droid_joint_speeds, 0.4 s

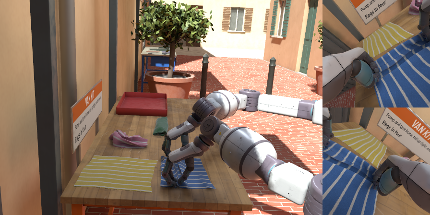R joints 124 43 -85 97 58 -72 58, 879 -152 869, 0 0 -100, 100 1 0, 3, tips 23 51 148, 30 72 151, 6 77 152. L joints 118 36 -77 96 52 -80 60, 876 83 869, 1 1 -100, -100 0 -1, 2, tips 23 -52 148, 29 -72 151, 6 -77 152. Torso joints 268. Base. Camera 963 1219 1459, -1 -97 -26, -100 -1 4

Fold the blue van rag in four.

[0.00, -0.01, 0.00, -0.03, 0.00, 0.01, -0.02, 1.00, 0.000, 0.004, 0.002, 0.001, -0.007, 0.001, 0.000, -0.008, 0.000, 0.00, -0.01, 0.00, -0.02, 0.00, 0.01, -0.01, 1.00, 0.000, 0.000, 0.000, 0.000, 0.009, -0.001, 0.000, 0.010, 0.000, 0.000, 0.000, 0.000, 0.000]
